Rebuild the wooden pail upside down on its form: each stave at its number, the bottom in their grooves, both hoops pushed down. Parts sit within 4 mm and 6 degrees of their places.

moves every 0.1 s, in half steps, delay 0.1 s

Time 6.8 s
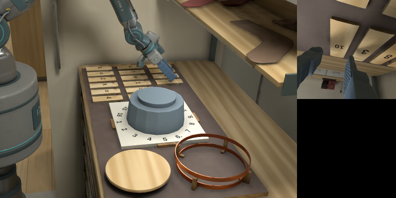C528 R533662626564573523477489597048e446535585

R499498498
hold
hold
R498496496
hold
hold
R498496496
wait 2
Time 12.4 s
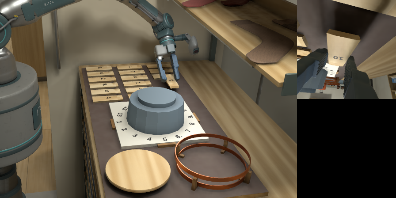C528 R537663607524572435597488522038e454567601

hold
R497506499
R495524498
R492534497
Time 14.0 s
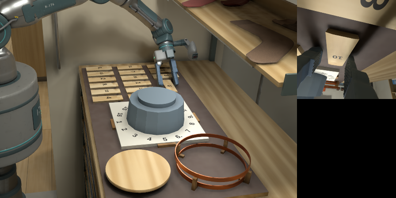C528 R536669607524573436597488522049e455571601

hold
R498490496
R497480497499498498491
R485474495503488497500
R470478495507476497500
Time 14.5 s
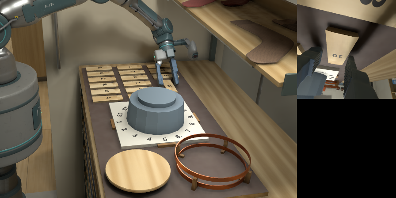C528 R537668607524572436597488523046e455570601

R448480494512468497500
R432482494511464500500
R424484495512462502500
R424486495513460505500
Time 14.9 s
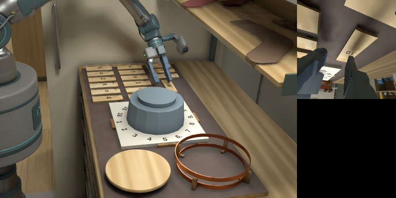C528 R528664607538575446590484541040e447550599

R425490497516462506500
R427492496516464508500
R429494497517466510500
R432494498520466511500
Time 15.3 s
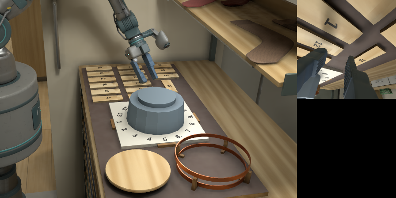C528 R513662607548581466576481563040e438533594

R435496499521468513500
R437498500521468515500
R440498501522470517500
R442498501523470519500
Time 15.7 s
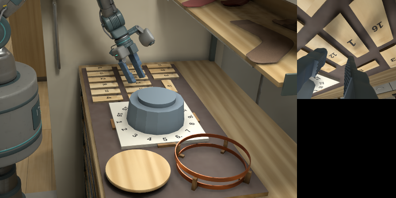C528 R500662607547588489561477576040e432522586

R444498502524472520500
R449498502522474521500
R462500503518478516500
R472502501512484512500
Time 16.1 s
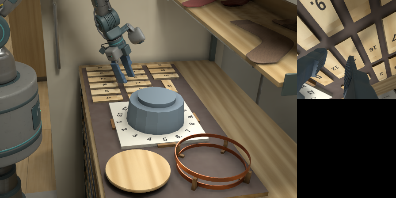C528 R489661608535593511548472583040e429516578

R477504497506488510500
R478502499506490510500
R480498500506490510500
R474498500508484514500
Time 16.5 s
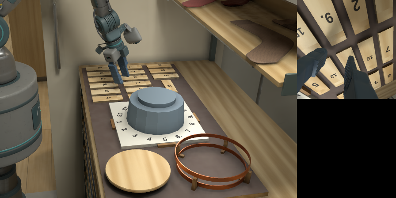C528 R485662609527594521542469586040e430515574

R464498502509476520500
R458498503510470524500
R460498502508468525500
R462498503506466524500
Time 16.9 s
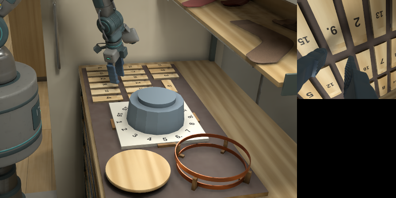C528 R478662609511595529532469589040e432516571

R465498504501464523500
R467498503497464523500
R470498500493464520500
R471498499492464516500
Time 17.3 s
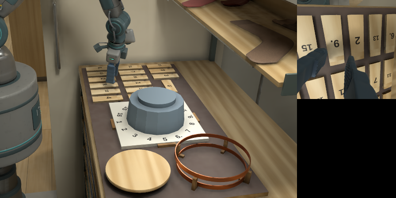C528 R471662610489595530514472595040e435518571

R475498497489464515500
R478500499486464514500
R480502498485466515500
R482504499485472511500
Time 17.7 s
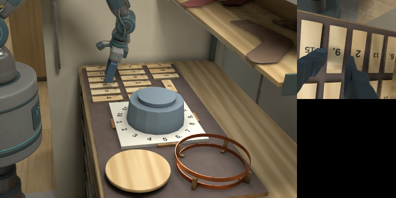C528 R467662610472594517493480598040e437522575

R488506496488478507500
R492506497493488505500
hold
hold
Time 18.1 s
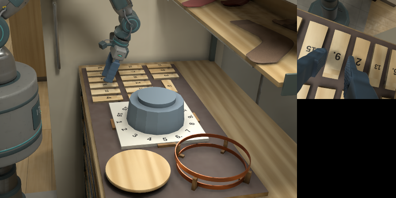C528 R464663610464593504478487597040e439525580

hold
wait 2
R497496499
R496496500
hold
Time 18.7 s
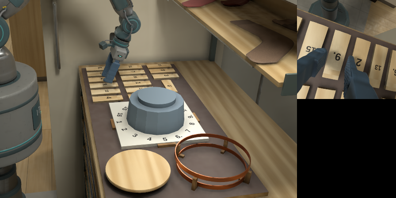C528 R464664610464593504478487597040e439526580

hold
hold
R499516498488498496500
R498532496478498494500
R497536499481498495500
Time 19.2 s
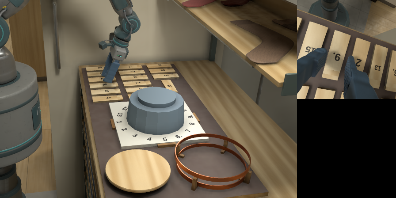C528 R464664610464593502478490597040e439526581

R497526499
R498514496
R499506498
R497500503
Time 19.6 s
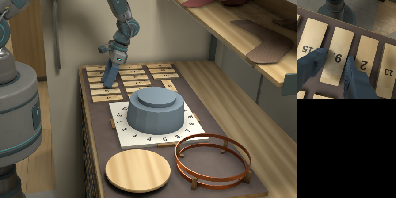C528 R464671610466594493477499597040e441531586

R496498506502500499500
R497498508507500501500
R496498506512500502503
R498500505512500504500
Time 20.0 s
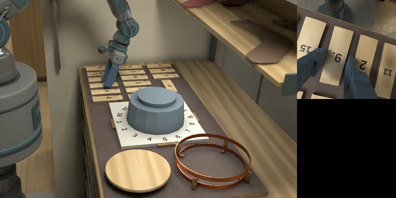C528 R463671611466594494477497597042e441531586

R497500503512500504500
R497502499514500503500
R499502498513502501500
hold
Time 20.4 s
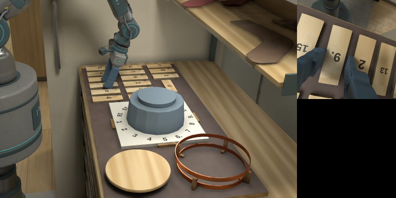C528 R463671612464593502477489597044e442530584

R497504499505500502484
hold
R497506497503500501500
hold
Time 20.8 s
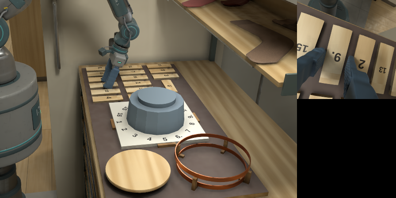C528 R464671612464593505477486596039e442530583

hold
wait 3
R497494499
R498484496500500500500
R512470471496496491500
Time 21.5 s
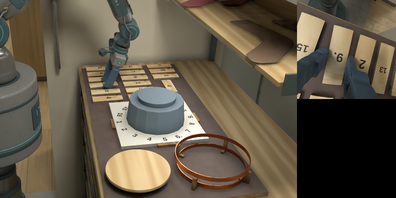C528 R464671612464593506477485596037e442530582

R523462441493492479500
R533458419490488472500
R536462411489484468500
R539466412489482468500
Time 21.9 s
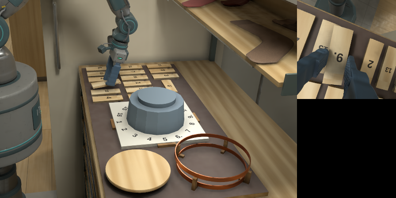C528 R468664602475597501472492596037e437522577

R535468414491480467500
R532470417491480467500
R529470419492478466500
R526472422497478467500
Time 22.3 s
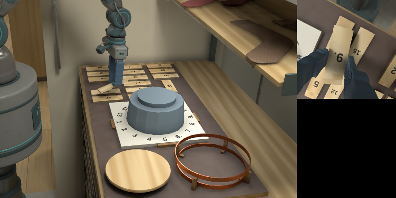C528 R475658585497600493459505591037e430513569

R524474423501476467500
R520476424505476470500
R518476423507476471500
R515478422514480472500
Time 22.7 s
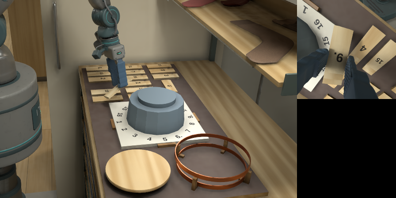C528 R480653570520598495447515583037e423507559

R511480424520482474500
R510484424525484477500
R508486427527486478500
R507490430531490481500
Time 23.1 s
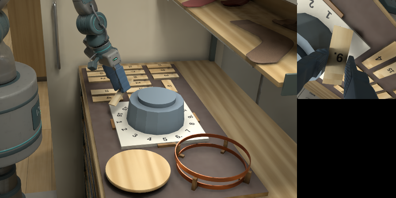C528 R483650555537592511439515578037e419504546

R504492433532494482500
R504496438534496483500
R506498441533496482500
R508500447533496482500
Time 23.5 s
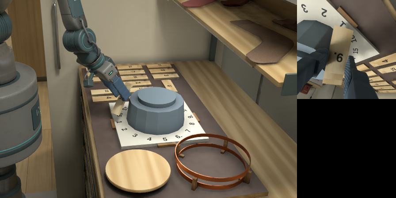C528 R484649541547582534436506576037e422507528

R507500449533496480500
R507500454533496480500
R506500458532494478500
R508500466530494479500
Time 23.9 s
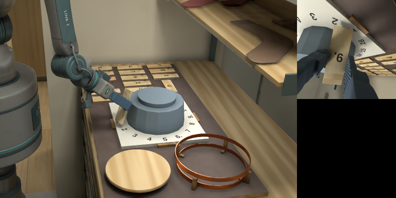C528 R485649530555565552433497574037e428516509

R508500473529494477500
R506500484522494480500
R503500492515494485500
hold
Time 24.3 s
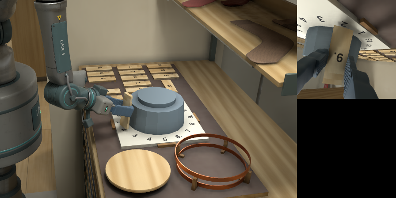C528 R487650523561544566429493570037e432528493

hold
R497496503500500500500
hold
hold
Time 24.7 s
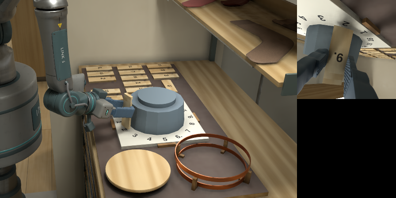C528 R487650523561540568428493569037e433531491

hold
hold
R498498505
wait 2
R498498501
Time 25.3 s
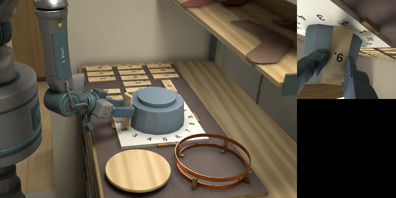C528 R487650524561540569428493569037e433531491

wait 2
R508502510
R519506518499498498500
R521508519
R514506512
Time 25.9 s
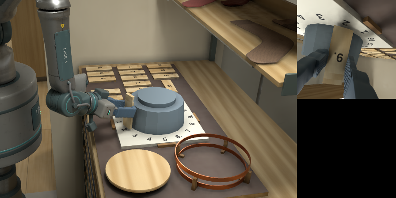C528 R489651525561540569427493568037e435532492

R504502505
R499500503500502500510
R499500503500500500508
hold
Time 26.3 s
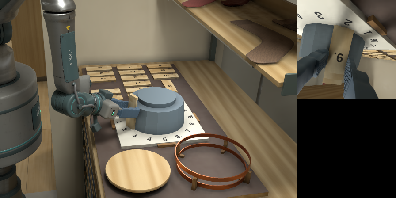C528 R491652526561540569427493568037e437533493

hold
R496496502
R494496502
R493496503
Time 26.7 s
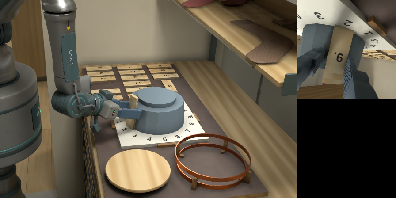C528 R491652527560540569427493568045e437533493

hold
hold
hold
R486494493
R477490486502502499479
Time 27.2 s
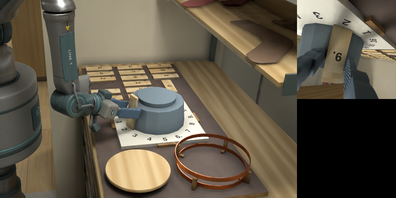C528 R490652527560540569427493568045e437533493

R477486486509508505500
R483484496518514512500
R490482502522520517500
R491478504523522519500
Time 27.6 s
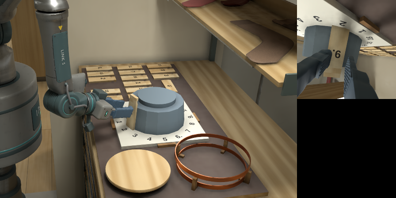C528 R487650524562538568431486571024e434532491

R492474506523524519500
R496470506520526522500
R504468509516528524500
R509462511512530523500
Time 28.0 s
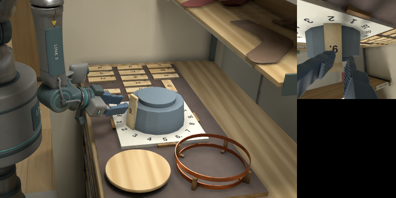C528 R486646525568537563447466578024e431528493

R515460511510530524500
R521458509506530524500
R526458506501532523500
R529460507496532521500
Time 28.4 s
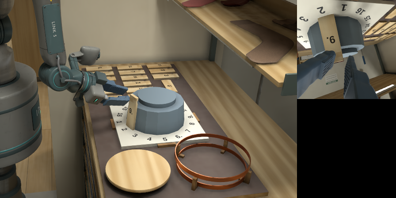C528 R489638527573545551471453583024e426516505

R531464507491532521500
R531470507487532521500
R526476506484532518500
R520482507483532516500
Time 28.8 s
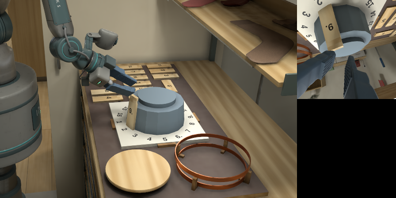C528 R496631528575558531498454589024e417505523

R513490505482532514500
R509496507480530510500
R503502507482526508500
R499504507485522506500
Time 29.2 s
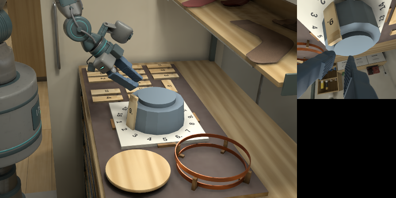C528 R500629529573568507522466592024e411501535

R497506503487520505500
R495506504486520504500
R493510505484520502500
R492512506484522502500
